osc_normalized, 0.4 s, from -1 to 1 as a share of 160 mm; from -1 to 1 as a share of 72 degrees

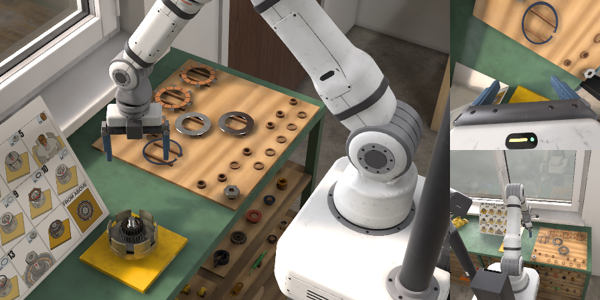R 562 61 115, -1 1 -100, -83 -56 0, 110. Base. Camera -191 1011 1192, 37 -65 -66, -86 -51 2

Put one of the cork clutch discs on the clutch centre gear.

[0.290, -0.477, -0.074, 0.004, 0.001, -0.192, -1.00, 0.000, 0.000, 0.000]
